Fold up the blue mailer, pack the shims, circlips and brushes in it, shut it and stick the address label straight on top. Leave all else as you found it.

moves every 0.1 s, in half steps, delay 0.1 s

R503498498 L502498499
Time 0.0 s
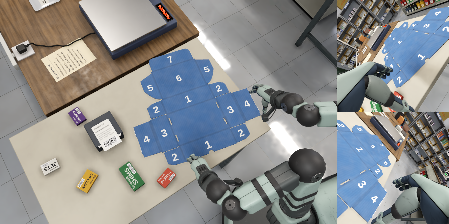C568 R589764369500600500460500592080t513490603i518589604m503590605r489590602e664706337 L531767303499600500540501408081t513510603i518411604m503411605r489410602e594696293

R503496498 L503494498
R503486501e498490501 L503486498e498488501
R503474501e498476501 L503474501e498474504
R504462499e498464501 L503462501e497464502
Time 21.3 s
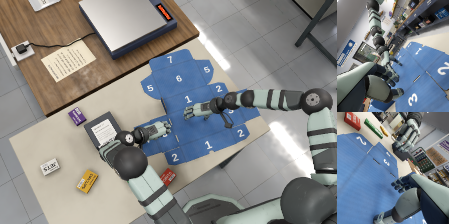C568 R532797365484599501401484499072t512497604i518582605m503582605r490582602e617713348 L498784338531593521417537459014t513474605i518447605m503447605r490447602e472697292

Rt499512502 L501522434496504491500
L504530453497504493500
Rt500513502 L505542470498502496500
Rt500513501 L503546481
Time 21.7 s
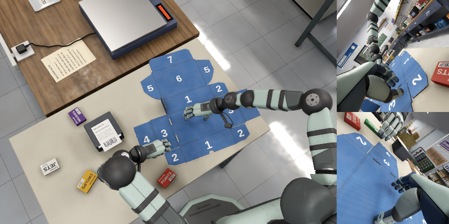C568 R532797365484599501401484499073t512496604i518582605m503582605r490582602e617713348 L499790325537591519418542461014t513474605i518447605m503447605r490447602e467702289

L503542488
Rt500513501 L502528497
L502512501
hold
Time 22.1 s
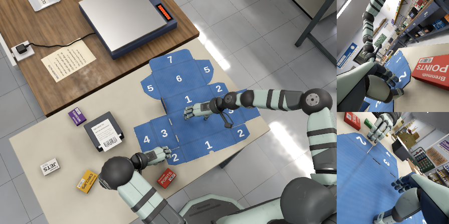C568 R532797365484599501401484499073t513496604i518582605m503582605r490582602e617713348 L499798322538591519418542461014t513474605i518447605m503447605r490447602e466707290

hold
hold
hold
Rt500512502 L498502503
L497504505
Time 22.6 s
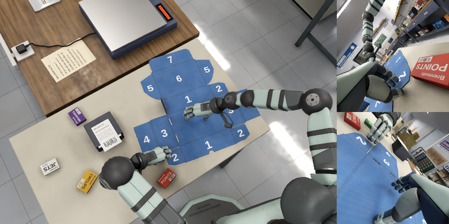C568 R532797365484599501401484499073t513497604i518582605m503582605r490582602e617713348 L499798322538591518418542461014t513474605i518447605m503447605r490447602e466707290

hold
Rt501513501 L500502504
Rt501513501 Lt499502500
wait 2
L505502503t499502500
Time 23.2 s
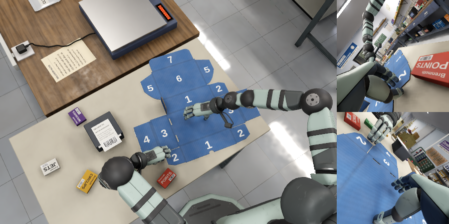C568 R532797365484599501401484499072t513497604i518582605m503582605r490582602e617713348 L499798323538591518418542460014t513474604i518447605m503447605r490447602e466707290

L510504506
L514504509t499502500
L515504507
L515502507t499503501
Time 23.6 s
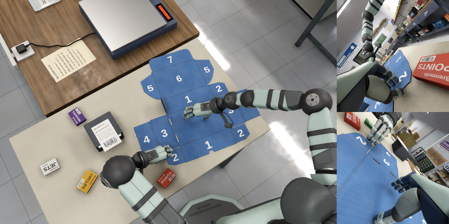C568 R532797365484599501401484499073t513497604i518582605m503582605r490582602e617713348 L501798324538591518418542461014t512474604i518447605m503447605r490447602e467707291

L513500506
L508500505t500502501
hold
Lt501499500
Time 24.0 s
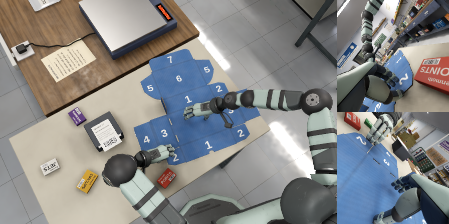C568 R532797365484599501401484499073t513496604i518582605m503582605r490582602e617713348 L502797324537591518418542460017t512477605i518447605m503447605r490447602e468706292

hold
Rt501512502 Lt501498500
L507504504
L511504505t501497500
Rt502513501
Lt502496500
Lt502495499
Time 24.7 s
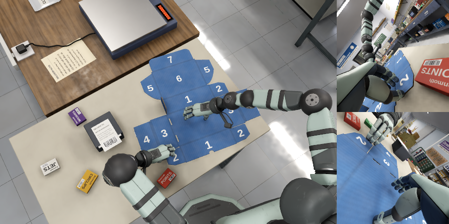C568 R531797365484599501401484499073t513496604i518582605m503582605r490582602e617713348 L503797324537591519418541460018t511478605i518447605m503447605r490447602e469706292

Lt502494499
Lt503494499
Rt502513502 L508502505t503493499
L513498506
L515488507t503492498
L515476507t503490498
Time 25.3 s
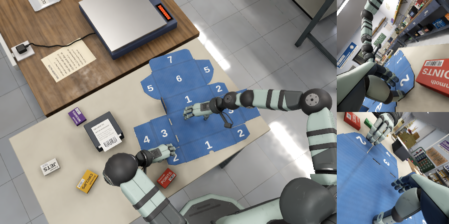C568 R531797365484599501401484499074t513495604i518582605m503582605r490582602e617713348 L504796325537591518418541460021t512480606i518447605m503447605r490447602e469704292

L517466506t503487497
L521460508t503485497
L529460511t504483496
L534464514t504482496
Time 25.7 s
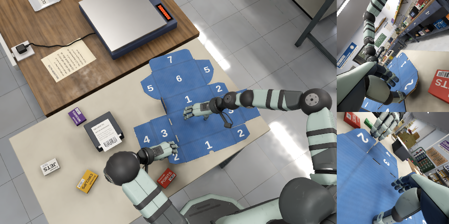C568 R531797365484599501401484498074t513495604i518582605m503582605r490582602e617713348 L506788325536591518418541460022t512482606i518447605m503447605r490447602e472697292

L538470515t504481495
L540478516t504480495
L532492513t504481495
hold
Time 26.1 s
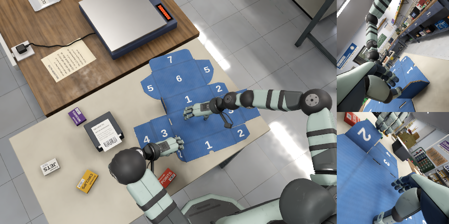C568 R532797365484599501401484499073t513497604i518582605m503582605r490582602e617713348 L512782328537591519418541460004t514463601i518447605m503447605r490447602e476691292

Lt502498500
Lt501504502
L498502499t500508503i500499500m500499500r500499500
L487498494t500513504i500497501m500497500r500497500
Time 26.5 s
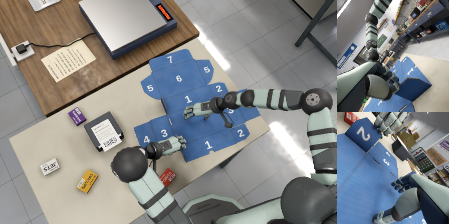C568 R532797365484599501401484499072t514497605i518582605m503582605r490582602e617713348 L512783328537591519418542460001t515461600i518447605m503447605r490447602e476692292

L471496486t500515504
L460502484t500514503i500498500
L457514485t498507501
L461528487
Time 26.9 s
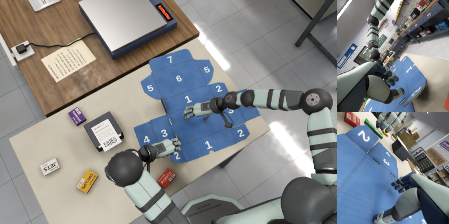C568 R532797365484599501401484499072t513497605i518582605m503582605r490582602e617713348 L505783324538591519418542460020t514477605i518444605m503444605r490444602e471693289

L466538490
L480548494
L494554498
L503546502
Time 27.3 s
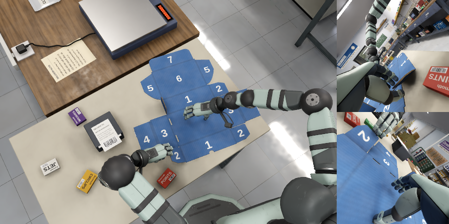C568 R532797365484599501401484499072t514497605i518582605m503582605r490582602e617713348 L500793323538591518418542461021t513477604i518444605m503444605r490444602e467702289

L510530506
L522514509
L532502513
L534484514
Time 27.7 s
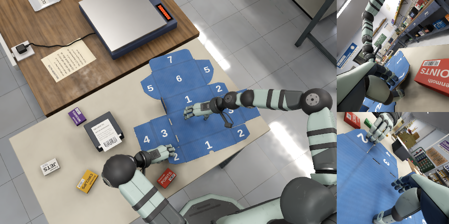C568 R532797365484599501401484499073t514497604i518582605m503582605r490582602e617713348 L504797324538591518418542460021t513477604i518444605m503444605r490444602e469705292

L529468514
L529462514
L534462514
L543468518497498505500t500499500
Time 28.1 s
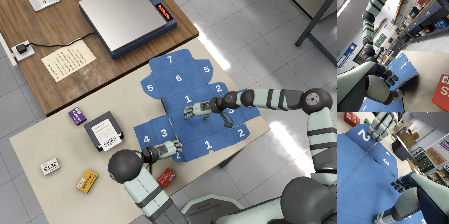C568 R532797365484599501401484499073t513497604i518582605m503582605r490582602e617713348 L511789327538591519418542460021t513478604i518444605m503444605r490444602e473698293

L552476523491492514500
L556490524488490519500
L559504523489490521500
L558522525491492514500t500497500
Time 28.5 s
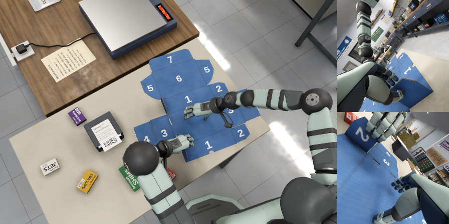C568 R532797365484599501401484499073t513497604i518582605m503582605r490582602e617713348 L522787331524596514417528452022t512479605i518444605m503444605r490444602e487687298

L554536523497496505500
Rt501512501 L541542517
L527542513t501497499
L512528507
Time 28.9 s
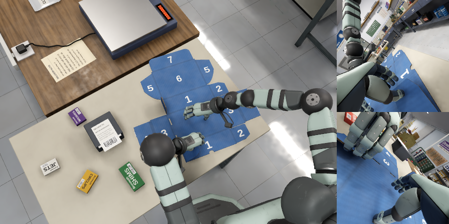C568 R532797365484599501401484499072t514497604i518582605m503582605r490582602e617713348 L532795335522597513417526451020t512476605i518444605m503444605r490444602e493693303

L505512503
hold
Lt500500501
L499504502t501502500i500499500m500499500r500499500
L494488498504502505500t501503500i500498500m500498500r500498500
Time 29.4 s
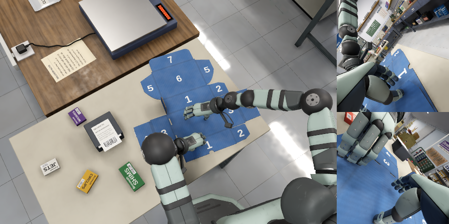C568 R532797365484599501401484499072t513497604i518582605m503582605r490582602e617713348 L532796335522597514417526451019t512476604i518444605m503444605r490444602e494694304

L487470494509504513500
L479454489516506520500t500503500
L472448485520508524500
L465452480522508526500
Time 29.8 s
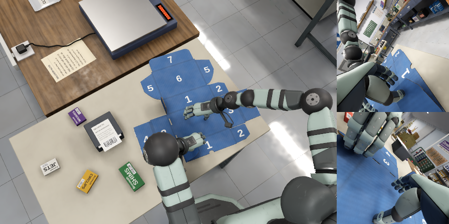C568 R532797365484599501401484499072t514497604i518582605m503582605r490582602e617713348 L529788334512597522413520456024t513479604i518442605m503442605r489442602e498682299

L459462479522506526500e516452470
L457474475519506526500
L460482473515506528500t500499500
L472492477513504525500
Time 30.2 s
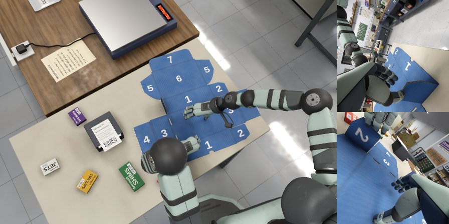C568 R532797365484599501401484499072t513497604i518582605m503582605r490582602e617713348 L520780329494593536408509462025t513480604i518442605m503442605r489442602e501673293

L484504485510504518500
L491522492509502513500
L498538496509500508500
L502544501510500504500
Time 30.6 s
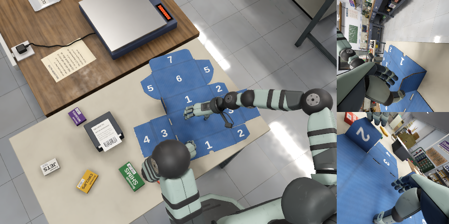C568 R532797365484599501401484499072t513497604i518582605m503582605r490582602e617713348 L516782325483588544407499464024t513479604i518442605m503442605r489442602e499676295

L502544501510500504500
L499530502508498503500
hold
L499502502500500500500
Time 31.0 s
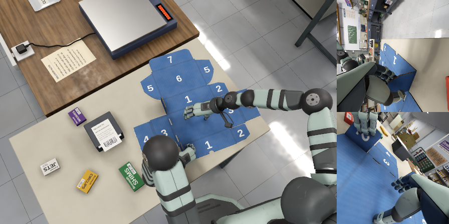C568 R532797365484599501401484499072t514497604i518582605m503582605r490582602e617713348 L516790326481585549407500464024t513479604i518442605m503442605r490442602e495684298

hold
Li500501500m500501500r500502500
Lt499497500i500504500m500505500r500505500
Lt499496500i500505500m500505500r500505500
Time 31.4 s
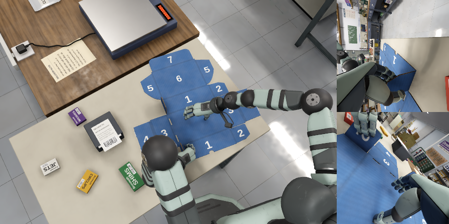C568 R532797365484599501401484499072t514497604i518582605m503582605r490582602e617713348 L517790326481585549407499464023t513479604i518443605m503443605r490443602e495683298

Li500505500m500505500r500506500
Lt500497500i500505500m500505500r500506500
Lt500497500i500505500m500505500r500506500
Lt500497501i500505500m500506500r500506500
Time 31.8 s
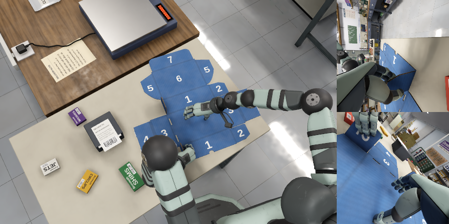C568 R532797365484599501401484499072t514497604i518582605m503582605r490582602e617713348 L517790326481585549407499464012t512474604i518449605m503450606r489450602e495683298

Lt500496501i500505500m500506500r500506500
Lt500495500i500505500m500506500
Lt500493500i500506500
Lt500493500
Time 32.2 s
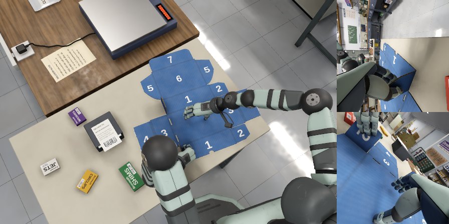C568 R532797365484599501401484499072t514497604i518582605m503582605r490582602e617713348 L517789326481585549407499464002t512470605i518455606m503456606r489457603e495683298

Lt501491497i499505498m500503498r500503500
Rt501511502 L499502502t502481491i498510495m501506496r500505500
Lt504473486i498515492m501509495
Lt504473486i499515492r501505497
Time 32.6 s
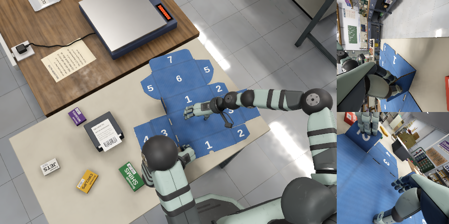C568 R532797365484599501401484499072t514497604i518582605m503582605r490582602e617713348 L517790326481585549407499464000t513468605i517457605m504458605r489459603e495683298

Lt503472486i499515493m500509496r502506497
hold
Lr501504498
Rt500512501
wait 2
R506528494
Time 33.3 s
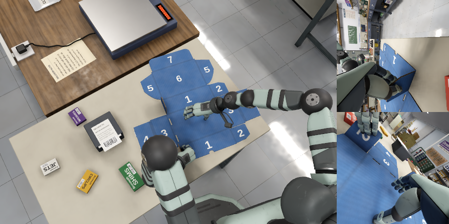C568 R532797365484599501401484499073t513497604i518582605m503582605r490582602e617713348 L517790326481585549407500464000t513468605i518457605m503458606r489460603e495683298

R506518494
R502506497t501511501
R500494496
R498484496
